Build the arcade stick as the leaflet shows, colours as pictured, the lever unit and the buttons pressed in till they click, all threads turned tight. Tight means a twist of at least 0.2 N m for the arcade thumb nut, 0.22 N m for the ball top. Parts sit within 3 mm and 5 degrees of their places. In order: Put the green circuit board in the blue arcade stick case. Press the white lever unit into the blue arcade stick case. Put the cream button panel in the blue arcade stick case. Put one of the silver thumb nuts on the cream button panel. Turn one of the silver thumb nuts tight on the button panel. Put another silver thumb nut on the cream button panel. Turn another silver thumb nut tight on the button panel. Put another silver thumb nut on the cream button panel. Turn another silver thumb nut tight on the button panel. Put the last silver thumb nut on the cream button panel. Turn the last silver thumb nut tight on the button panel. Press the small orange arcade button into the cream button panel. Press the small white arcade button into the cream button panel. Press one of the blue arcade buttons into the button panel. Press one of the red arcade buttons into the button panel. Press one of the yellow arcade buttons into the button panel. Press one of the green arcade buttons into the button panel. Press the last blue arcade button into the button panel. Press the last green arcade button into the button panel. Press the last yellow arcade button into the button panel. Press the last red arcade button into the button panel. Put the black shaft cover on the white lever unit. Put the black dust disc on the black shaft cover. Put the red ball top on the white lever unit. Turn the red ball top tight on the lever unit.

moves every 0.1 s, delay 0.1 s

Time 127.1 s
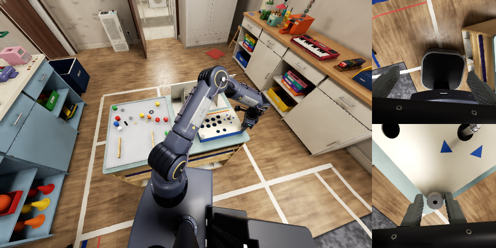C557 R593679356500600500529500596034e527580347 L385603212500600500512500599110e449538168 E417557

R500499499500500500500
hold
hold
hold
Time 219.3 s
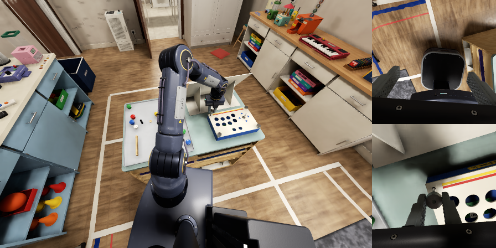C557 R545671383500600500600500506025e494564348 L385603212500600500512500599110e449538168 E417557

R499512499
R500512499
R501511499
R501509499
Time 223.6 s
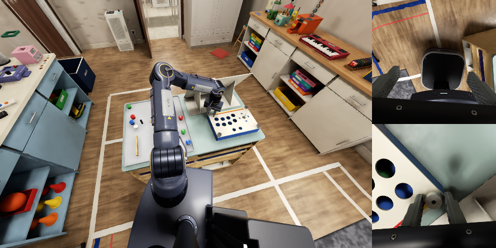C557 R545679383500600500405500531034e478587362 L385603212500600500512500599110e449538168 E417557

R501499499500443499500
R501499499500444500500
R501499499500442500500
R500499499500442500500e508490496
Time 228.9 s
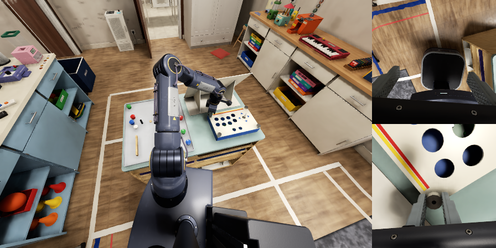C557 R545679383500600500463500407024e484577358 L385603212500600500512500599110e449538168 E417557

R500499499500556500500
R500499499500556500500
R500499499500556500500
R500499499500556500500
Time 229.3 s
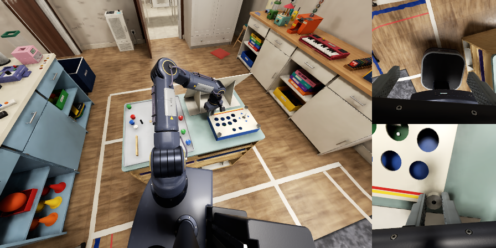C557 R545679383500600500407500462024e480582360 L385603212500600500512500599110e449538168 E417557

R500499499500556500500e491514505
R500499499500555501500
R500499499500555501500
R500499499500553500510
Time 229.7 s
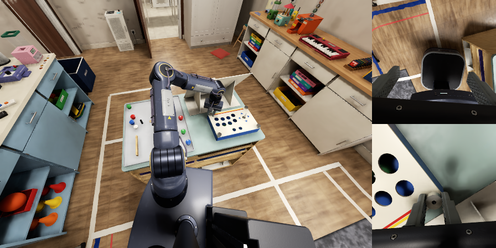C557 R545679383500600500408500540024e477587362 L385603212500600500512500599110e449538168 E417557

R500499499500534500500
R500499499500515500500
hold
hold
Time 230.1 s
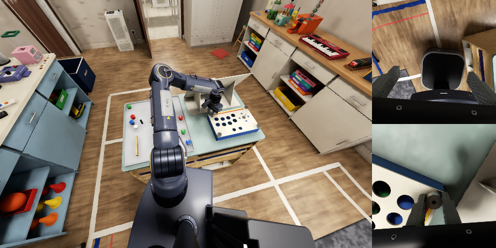C557 R544679383500600500432500574031e476589363 L385603212500600500512500599110e449538168 E417557

R501499499500500500500
hold
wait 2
R500499499500477500500e501500500
R500499499500455500500
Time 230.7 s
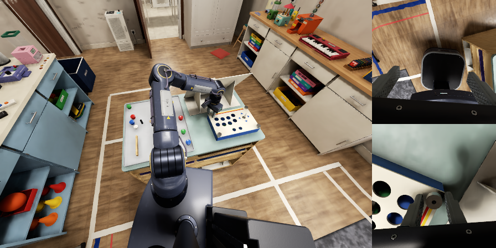C557 R545679383500600500431500572034e476589363 L385603212500600500512500599110e449538168 E417557

R500499499500444500500
R501499499500443500500
R501499499500443500500
R500499500500443501500e508490496
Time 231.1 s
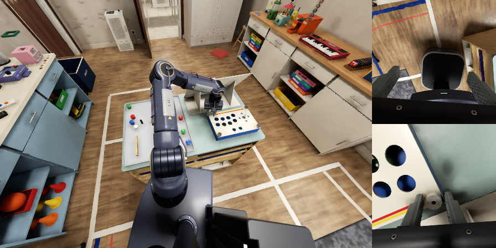C557 R544679383500600500400500502034e478586362 L385603212500600500512500599110e449538168 E417557

R500499499500442501500
R500499499501443500500
R501499499501444500500
R501499499500443500500e508491496
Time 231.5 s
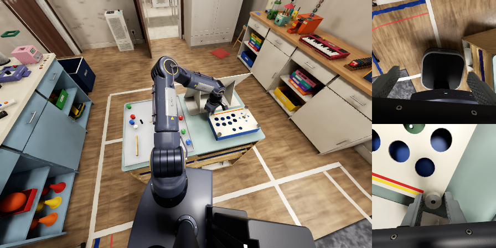C557 R544679383500600500431500428034e481580360 L385602212500600500512500599110e449538168 E417557

R500499500500443500500
R500499500500443500500
R501499499500444500500
R501499499500443500500
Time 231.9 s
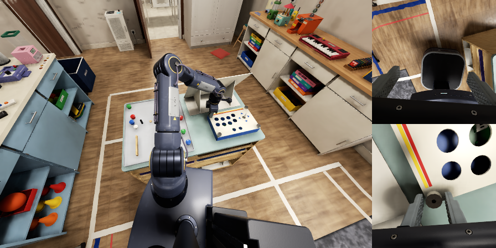C557 R544679383500600500506500400034e485576358 L385603212500600500512500599110e449538168 E417557

R500499499500443500500
R500499499501442500500
R501499499500444500500
R500499499500442500500e509494495
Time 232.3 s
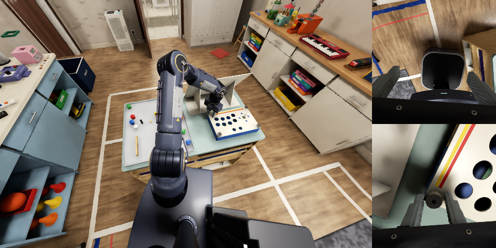C557 R544679383500600500577500436034e490572355 L385603212500600500512500599110e449538168 E417557

R500499500500443500500
R500499499500444500500
R501499499500444500500
R500500499500443500500
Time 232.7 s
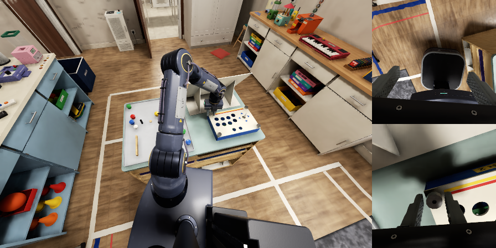C557 R544679383500600500599500513034e494569352 L385602212500600500512500599110e449538168 E417557

R500499499500443500500
R500499499500443500500
R501499499501443500500
R500499499501442501500
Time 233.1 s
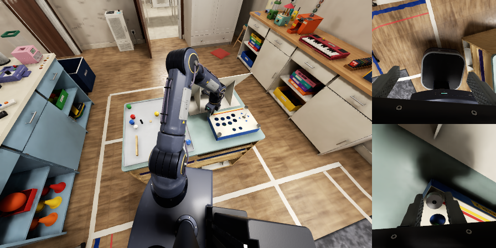C557 R544679383500600500559500581034e499566349 L385602212500600500512500599110e449538168 E417557

R501499499500443500500
R500499499500446500466
R500499499500464500500
R500499499500485500500
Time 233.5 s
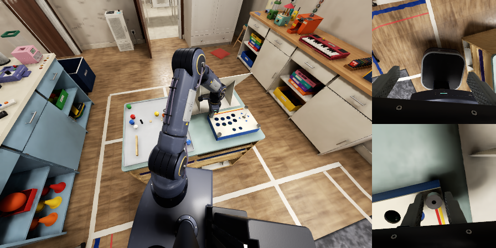C557 R544679383500600500485500599034e504564346 L385602212500600500512500599110e449538168 E417557

hold
hold
hold
hold
R501499499500508500500
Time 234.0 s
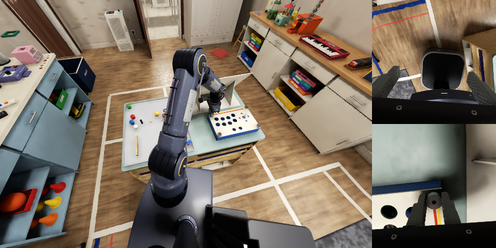C557 R544679383500600500478500598023e505564346 L385602212500600500512500599110e449538168 E417557

R501499499500518500500
R501499499500534500500
R500499499500548500500e488504507
R500499499500555500500
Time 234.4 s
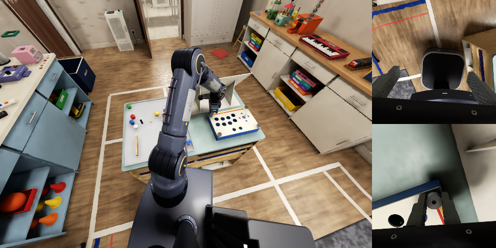C557 R544679383500600500513500599023e504564347 L385602212500600500512500599110e449538168 E417557

R500499499500555500500
R500499499500556500500
R500499498500555500500
R500499498500555500500
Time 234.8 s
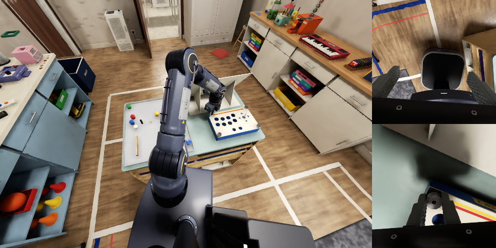C557 R544679383500600500580500560023e499566350 L385603212500600500512500599110e449538168 E417557

R500499498500556500500
R500499498500557500500
R500499498500555500500e487509508
R500499498500555501500
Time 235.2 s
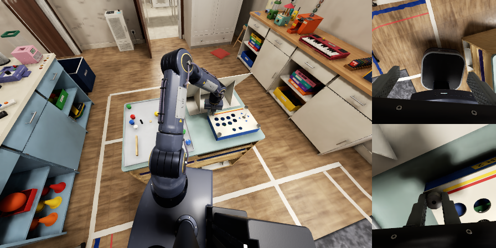C557 R544679383500600500599500485023e494569352 L385603212500600500512500599110e449538168 E417557

R500499498500556501500
R500499498499555501500
R500499498499556501500
R499499498500555500500
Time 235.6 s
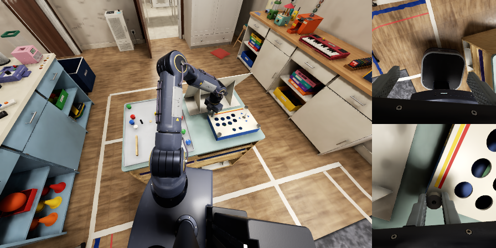C557 R545679383500600500557500418023e489572355 L385603212500600500512500599110e449538168 E417557

R499499498500555500500
R499499499500555500500e488512507
R499499499500557501500
R499499499500555501500
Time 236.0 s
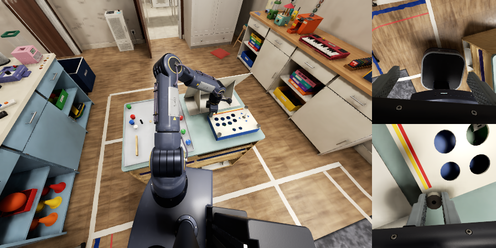C557 R545679383500600500481500402023e485576358 L385603212500600500512500599110e449538168 E417557

R500499499500555501500
R500499499500556501500
R500499499500555500500e490513506
R500499499500555500500
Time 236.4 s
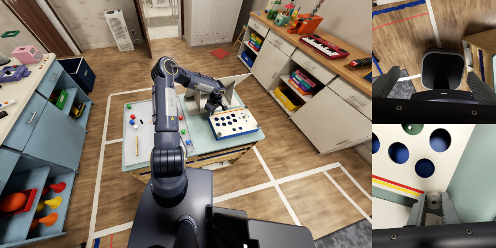C557 R545679383500600500417500445023e481581360 L385603212500600500512500599110e449538168 E417557

R500499499500555500500
R500498499500555501500
R500498499500556501500e492513504
R500498499500557500500
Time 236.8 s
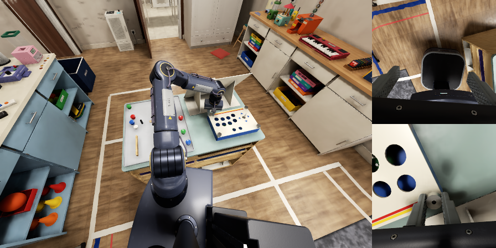C557 R545680383500600500402500520023e478586362 L385603212500600500512500599110e449538168 E417557

R500498499500553500511
R500498499500534500500
R500498499500515500500
hold
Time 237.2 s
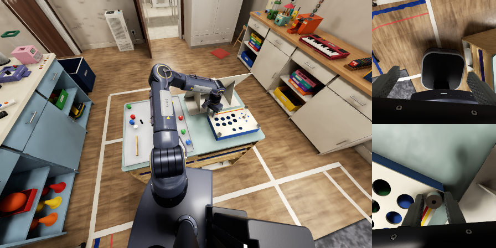C557 R544679383500600500432500573034e475590363 L385603212500600500512500599110e449538168 E417557

hold
R501500499
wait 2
R501499499500477500500
R501499499500454500500e505493498
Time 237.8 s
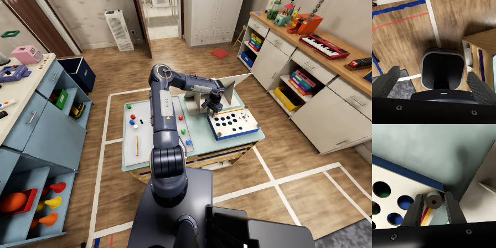C557 R544679383500600500433500574034e475590363 L385603212500600500512500599110e449538168 E417557

R500499499500443500500
R500499499500443500500
R500499500500443500500
R500499500500443500500e507491497
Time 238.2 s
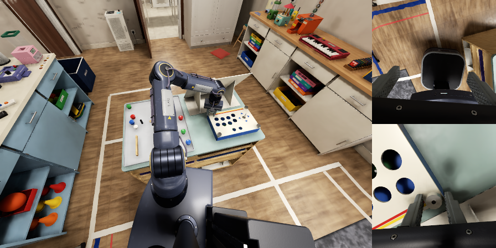C557 R544679383500600500401500511034e478586362 L385603212500600500512500599110e449538168 E417557

R500499499500442500500
R501499499500443500500
R501499499500443500500
R501499499500443500500
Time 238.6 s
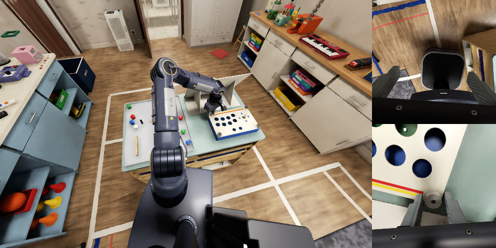C557 R544679383500600500424500435034e481581360 L385603212500600500512500599110e449538168 E417557

R500499499500443501500
R500499499500443501500e509491495
R500499499500443500500
R501499499501444500500
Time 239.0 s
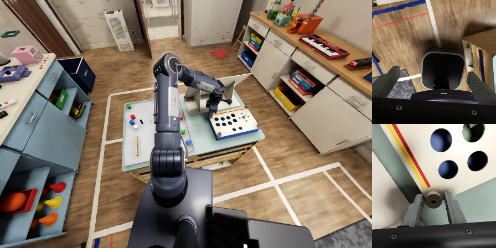C557 R544679383500600500496500400034e485576358 L385603212500600500512500599110e449538168 E417557

R501499499500443500500
R501499499500443500500
R500500500500442500500
R500499499501442500500
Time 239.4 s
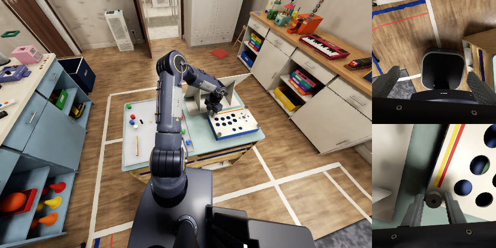C557 R544679383500600500570500428034e490572355 L385603212500600500512500599110e449538168 E417557

R500499499500443500500
R500499499500443500500e508494495
R501499499500443500500
R500499499500444500500
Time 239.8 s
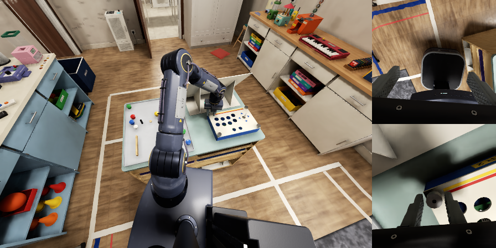C557 R544679383500600500600500503034e494569352 L385603212500600500512500599110e449538168 E417557

R501499499500444500500
R500499499501444500500
R501499499501443500500
R500499499500443500500
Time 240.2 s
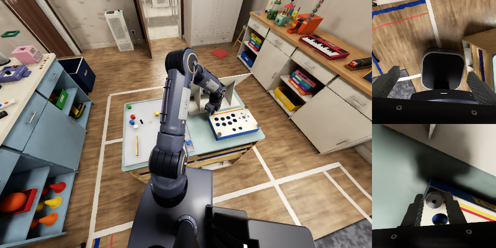C557 R544679383500600500566500575034e499566350 L385603212500600500512500599110e449538168 E417557

R500499499500443500500
R500499499500447500466
R501499499500464500500
R501499499501484500500
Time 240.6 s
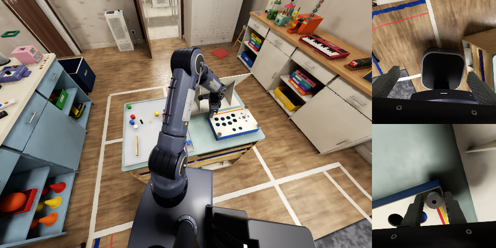C557 R544679383500600500493500600034e504564347 L385603212500600500512500599110e449538168 E417557

hold
R500499499500500500500
hold
hold
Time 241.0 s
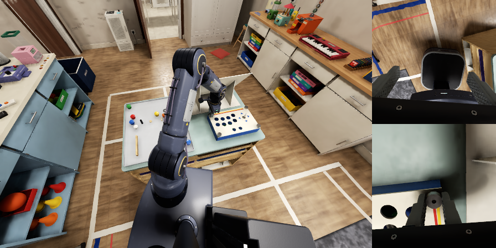C557 R545679383500600500478500598024e505564346 L385603212500600500512500599110e449538168 E417557

hold
hold
R500499499500508500500
R500499499500518500500
R500499499500533500500
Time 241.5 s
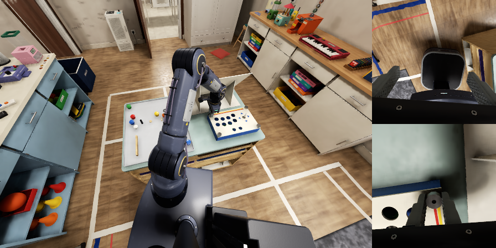C557 R544679383500600500486500599023e504564346 L385603212500600500512500599110e449538168 E417557

R500499499500547500500
R500499499500555500500e487506508
R500499499500556500500
R500499499500556500500
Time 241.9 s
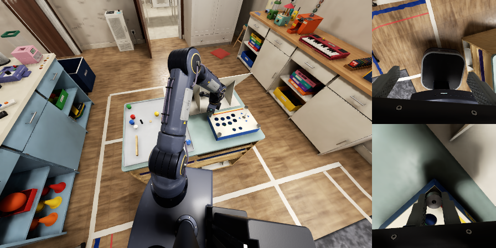C557 R544679383500600500551500586023e501565348 L385603212500600500512500599110e449538168 E417557

R500499499500555500500
R500499499500555500500
R500499499500556500500
R500499499500556500500
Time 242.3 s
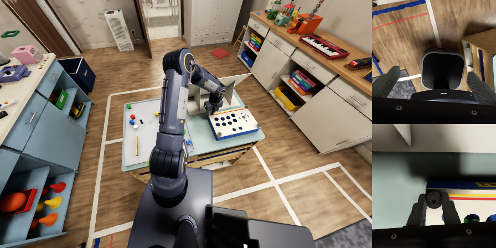C557 R544679383500600500597500525023e496568351 L385603212500600500512500599110e449538168 E417557

R500499499500556500500
R500499499500557500500e487510508
R500499499500557501500
R500499499500555501500
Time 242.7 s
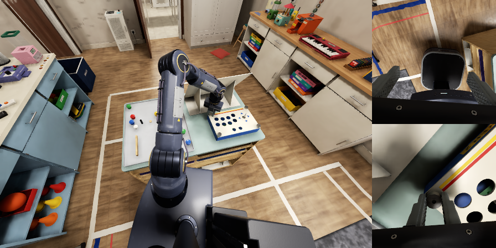C557 R544679383500600500585500447023e491571354 L385603212500600500512500599110e449538168 E417557

R500499499500555500500
R500499499500556500500
R500499499500555500500
R500499499500556500500e488512507
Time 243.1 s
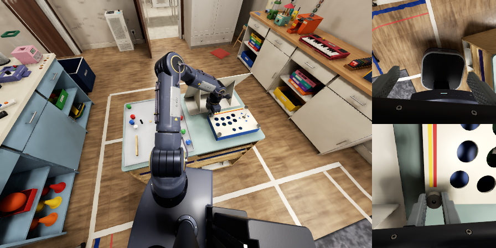C557 R545679383500600500522500403023e487574356 L385602212500600500512500599110e449538168 E417557

R500499499500557500500
R500499499500556500500
R500499499500556500500
R500499499500555500500
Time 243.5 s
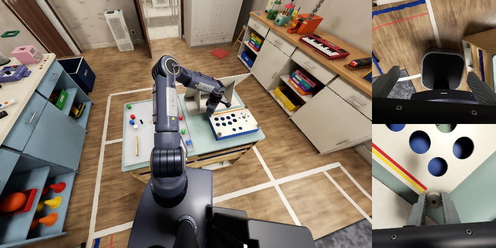C557 R545679383500600500444500417023e482579359 L385603212500600500512500599110e449538168 E417557

R500499499500555500500e491513506
R500499499500555500500
R500499499500556500500
R500499500500556500500
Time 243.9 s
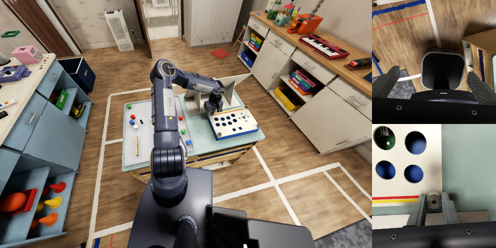C557 R545680383500600500402500481023e479584361 L385603212500600500512500599110e449538168 E417557

R500499500500556500500e493513504
R500499500500556500500
R500499500500552500511
R500499499500534500500
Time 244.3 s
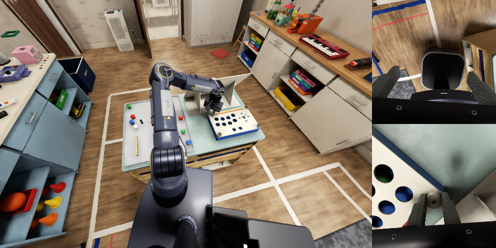C557 R545679383500600500418500557023e476589363 L385603212500600500512500599110e449538168 E417557

R500498499500515500500
R500498499500504500500
hold
R501500499
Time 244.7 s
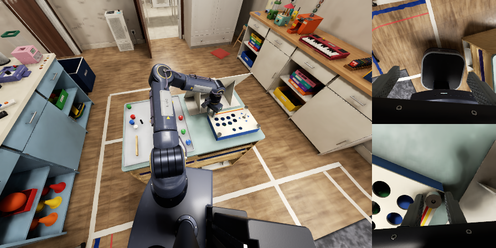C557 R544679383500600500433500574034e475590363 L385603212500600500512500599110e449538168 E417557

hold
hold
hold
R501499499500477500500e501499500
R501499499500455500500
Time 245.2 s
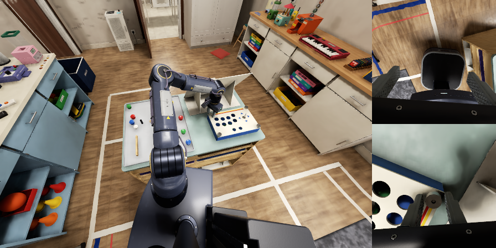C557 R544679383500600500433500574034e475590363 L385603212500600500512500599110e449538168 E417557

R500499499500444500500
R500499499501444501500
R500499499501443501500e507489496
R501499499500442500500
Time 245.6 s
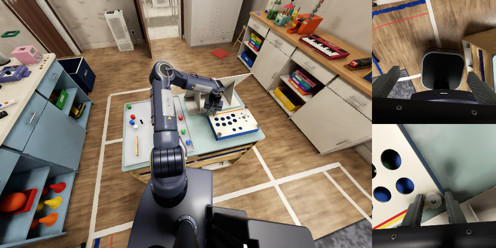C557 R545679383500600500401500512034e478586362 L385603212500600500512500599110e449538168 E417557

R500499499500443500500
R500499499500444500500
R500499499500443500500
R501499499500444500500e508491496
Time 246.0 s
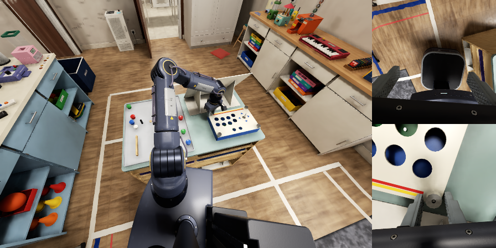C557 R544679383500600500424500435034e481581360 L385603212500600500512500599110e449538168 E417557

R501499500500443500500
R501499500501443500500
R500499499501444500500
R500499499500444500500
